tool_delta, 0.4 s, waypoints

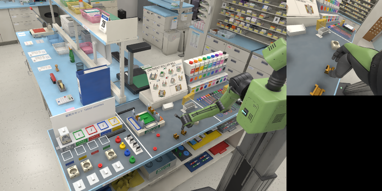R 386 1134 1170, -12 98 18, 72 -4 69, 41, tips 14 19 124, 24 75 125, 6 75 125, -10 41 66. Base. Camera 1209, 3 58 81, 100 -5 0

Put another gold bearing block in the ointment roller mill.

R489498558507492494501t500500500i500500500m500500500r500500500
